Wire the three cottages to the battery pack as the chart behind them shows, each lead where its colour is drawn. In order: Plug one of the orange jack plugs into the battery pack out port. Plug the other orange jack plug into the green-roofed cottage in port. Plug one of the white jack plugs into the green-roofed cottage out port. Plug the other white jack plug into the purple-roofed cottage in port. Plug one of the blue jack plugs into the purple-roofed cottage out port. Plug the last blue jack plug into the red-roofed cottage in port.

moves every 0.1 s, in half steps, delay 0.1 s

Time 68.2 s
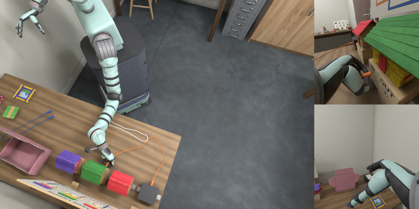C567 R346695425517563424413474459081t513490603i518589604m503590605e313668525 L430797279476578442408500538001t511470589i516452592m505462553e434787383

Lt500501500i499499500
Lt501501500i500498500
Lt501502500i500498500
Lt500504501i499496500
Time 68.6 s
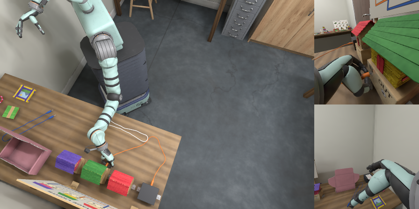C567 R346695425517563424413474459081t513490603i518589604m503590605e313668525 L430797278475578442408500539004t510472589i515450592m505462553e434786383

Lt500504500i499497499
Lt500502500
Lt500499500
hold
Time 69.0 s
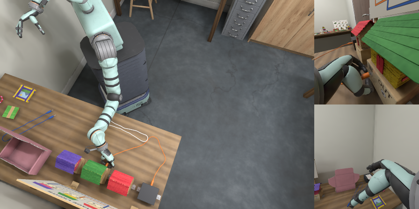C567 R346695425517563424413474459081t513490603i518589604m503590605e313668525 L430797278475578442408500539009t510476589i515447591m505462553e434786383

L503496510496498502500
L506496519494496503500
L509498523492496503500
L509498525492496503500t502500500i500499500m500501504
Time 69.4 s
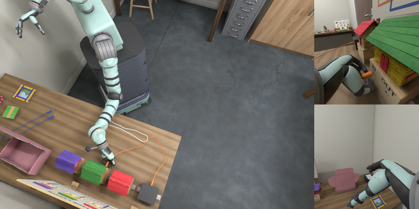C567 R346695425517563424413474459081t513490603i518589604m503590605e313668525 L430797281475576439407500537008t510475590i515447591m505462553e434788385

L509498525492496503500t503500501m500500505
L508496521494496503500t503501501m500500505
Lm500500505
L502496504498498500500t502500500m500501504
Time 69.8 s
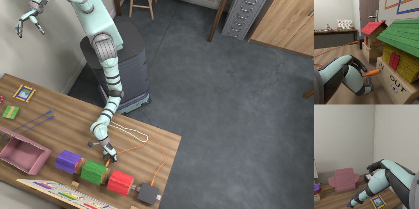C567 R346695425517563424413474459081t513490603i518589604m503590605e313668525 L432797285476572435406499534008t513475590i515446591m505462558e435790391

Lt501497500i500502500m500501504
Lt501495500i500504501
hold
Li500505500
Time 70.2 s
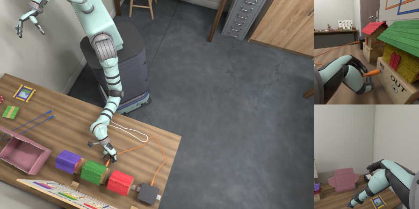C567 R346695425517563424413474459081t513490603i518589604m503590605e313668525 L432797285476571434406500534004t515472590i515448592m505464562e435791391

Li501506500
Lt500498500
Lt500498500i501505500
Lt500501500i500501499
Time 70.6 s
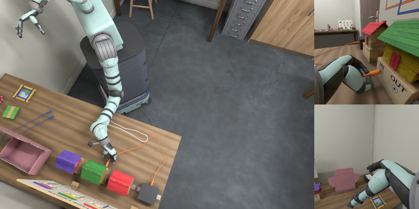C567 R346695425517563424413474459081t513490603i518589604m503590605e313668525 L432797285476571434406500534000t515470591i516453592m505464562e435790391

Lt501495497i501507496m500500499
Lt501489493i502512492m500500497
Lt501489494
L500496500t500494497i501507496m500500497
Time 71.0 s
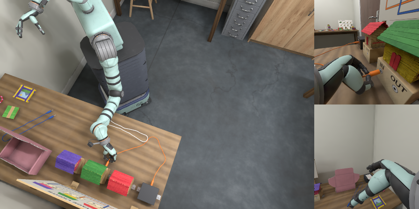C567 R346695425517563424413474459081t513490603i518589604m503590605e313668525 L432797285476571434406500534000t515470590i516455592m505464560e435790391

L498496496t501492496i501508495m500500497
L497498494t501491495i502509494
L495498491t502489495i502511494m500500497
L495498489t502488494i502512493
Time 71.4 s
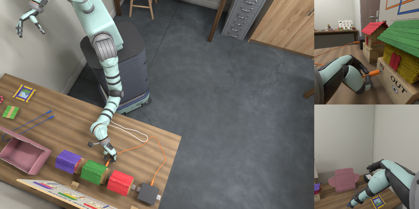C567 R346695425517563424413474459081t513490603i518589604m503590605e313668525 L432797285476571434406500534000t514470590i516455591m505464557e435790391

L494498487t502486493i503513492m500500497
L492498485t503486492i503514491
L492498483m500499498
L492498481t503486492
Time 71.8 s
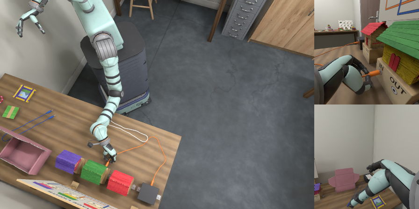C567 R346695426517562424413474459081t513490603i518589604m503590605e313668525 L432797284477571434406500533000t514470590i516455591m505464554e435790390

L492500483
L495500491
L497500496
L498500498
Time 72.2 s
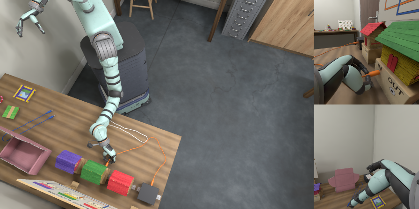C567 R346695426517562424413474459081t513490603i518589604m503590605e313668525 L432797283476571434406500533000t514470590i516455591m505463553e434790389

L498500500
hold
L500498500
hold
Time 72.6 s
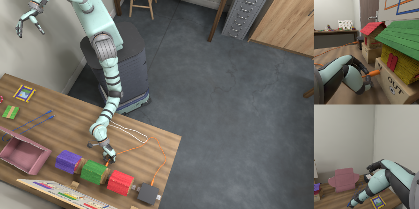C567 R346695425517563424413474459081t513490603i518589604m503590605e313668525 L432797283476571434406500534000t514470590i516455591m505463553e434790390

hold
Lt502487493i502511493
Lt501496497i500501497m500500502
Lt500507500i499489500m500501506
Lt500511501i498485500m500499507
Lt500513502i498485501m500499505
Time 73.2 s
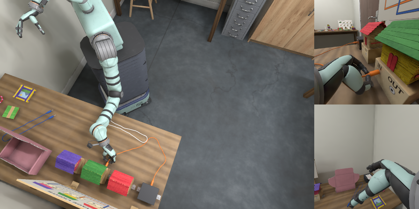C567 R346695425517563424413474459081t513490603i518589604m503590605e313668525 L432797283476571434406500534000t514470589i516453590m505463555e434790390

Lt500508501i499493501m500500505
Lt500502500
Lm500501503
Lm499500502
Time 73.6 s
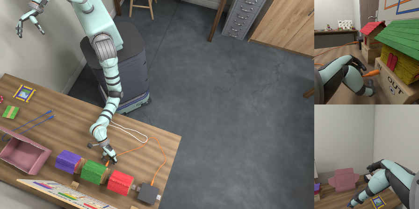C567 R346695425517563424413474459081t513490603i518589604m503590605e313668525 L432797283476571434406500534017t514482591i514440592m506463562e434790390

hold
L501492506e506500501
L505482513m500500501
L509470523
L514458538m501500499
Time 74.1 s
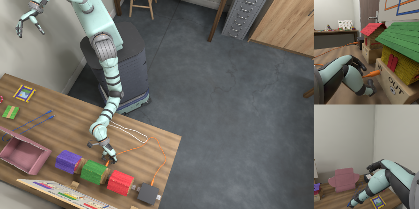C567 R346695425517563424413474459081t513490603i518589604m503590605e313668525 L432796284476571434406500534017t514481591i514440592m505464564e435790390

L514448548500506500500
L513444556500514500500m500500499
L509454556500522502500e527510529
L501470544500528502500e541506529
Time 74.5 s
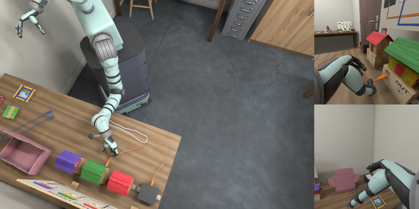C567 R346695425517563424413474459081t513490603i518589604m503590605e313668525 L435786294473571435408500539017t514481591i514440592m505464563e436792396

L496484536500532502500
L496494534500536504500
L494500535498536504500
L494504535498536502500
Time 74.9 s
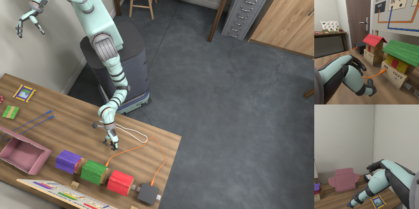C567 R346695425517563424413474459081t513490603i518589604m503590605e313668525 L434782303457570443420499559017t514481591i514440592m505464563e446793403

L494506535500536502500
L494506535500536504500
L494508535500536504500
L494510535500536504500
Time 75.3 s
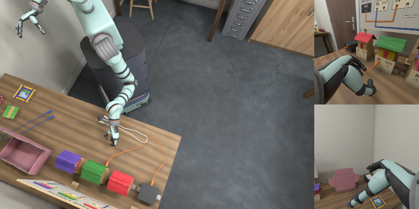C567 R346695425517563424413474459081t513490603i518589604m503590605e313668525 L432784311443569456438499579017t514481591i514440592m505464563e458792411

L492510535500536504500
L494510535500536502500
L494512535498536502500
L494512535498536504500
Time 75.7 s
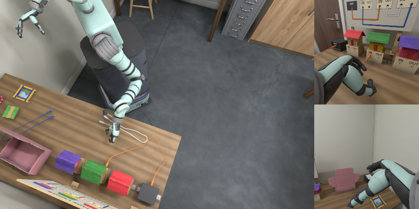C567 R346695425517563424413474459081t513490603i518589604m503590605e313668525 L429787319432568473461498592017t514481591i514440592m505464563e470787418

L494512535500536504500
L492512533500536504500
L492512533500536504500
L492512533500534502500
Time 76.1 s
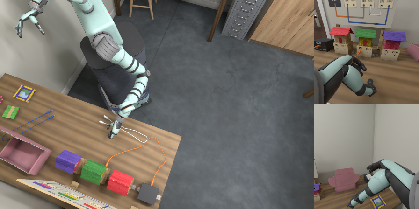C567 R346695425517563424413474459081t513490603i518589604m503590605e313668525 L427790327426567492488499599017t514481591i514440592m505464563e479782422

L492512535500534502500
L492512535500536504500
L492510531500534504500
L494508530500530502500
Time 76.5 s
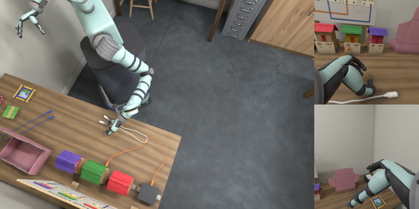C567 R346695425517563424413474459081t513490603i518589604m503590605e313668525 L425793335425565511515500599017t514481591i514440592m505464563e484777422

L495504524500524502500
L496502516500516502500
L499500510500508500500
L499498506500504500500
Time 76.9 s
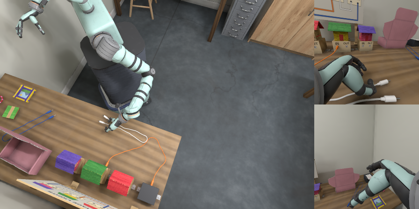C567 R346695425517563424413474459081t513490603i518589604m503590605e313668525 L424795340427564524532500595017t514481591i514440592m505464563e486775420

hold
hold
hold
hold
L493500505
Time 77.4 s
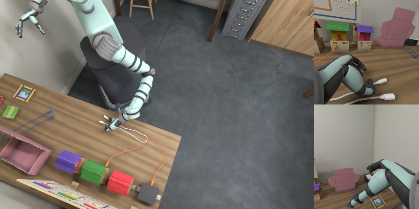C567 R346695425517563424413474459081t513490603i518589604m503590605e313668525 L424796341428564526534500594017t514481591i514440592m505464563e486775420

L483506510e485514506
L470514514
L462520517
L466520514
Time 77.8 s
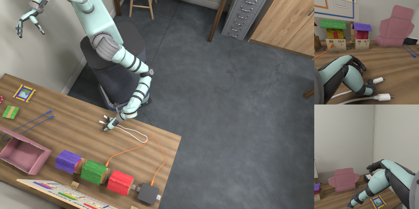C567 R346695425517563424413474459081t513490603i518589604m503590605e313668525 L418799343428564526534500594017t514481591i514440592m505464563e484778421

L474518511
L483516510
L489516509
L491516505
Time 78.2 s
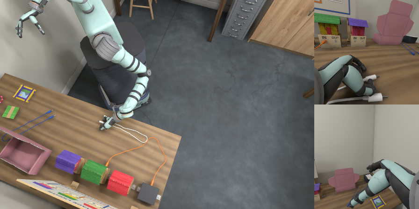C567 R346695425517563424413474459081t513490603i518589604m503590605e313668525 L413803345428564526534500594016t515481591i514440592m505464563e479781423

L494512503
L498506502
hold
Lt499495500i500504501
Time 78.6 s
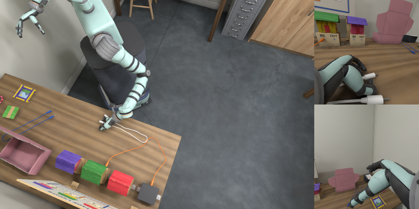C567 R346695425517563424413474459081t513490603i518589604m503590605e313668525 L412805345428564525534501594016t515481591i514440591m505464563e478782424

hold
Li500505501
Lt499497500i500505500
Li500505500
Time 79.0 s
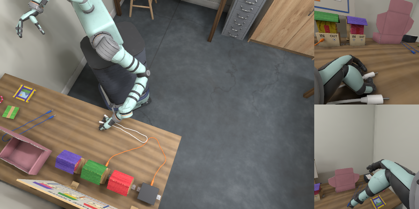C567 R346695425517563424413474459081t513490603i518589604m503590605e313668525 L412805345428564525534501594011t515477591i515444592m505464563e478782424

Lt499498500i500505500
Lt499497500i500505501
hold
Lt499497500i500505500
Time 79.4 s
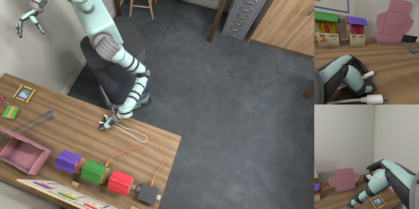C567 R346695425517563424413474459081t513490603i518589604m503590605e313668525 L412805345428564525534501594007t515475591i515448592m505464563e478782424

Lt499497500i500505500
Lt499502500i500505500
Lt499501499i500501499
Lt500495497i501505497m500500499
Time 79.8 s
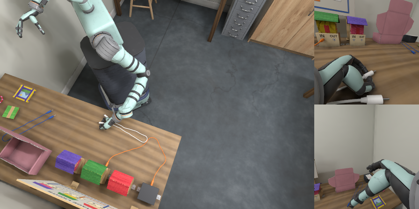C567 R346695425517563424413474459081t513490603i518589604m503590605e313668525 L412805345428564525534501594005t515475591i515451592m505464562e478782424

Lt500489494i502509494m500500497
L502502504t501485493i503512493
hold
L502498504i503512494m501500497
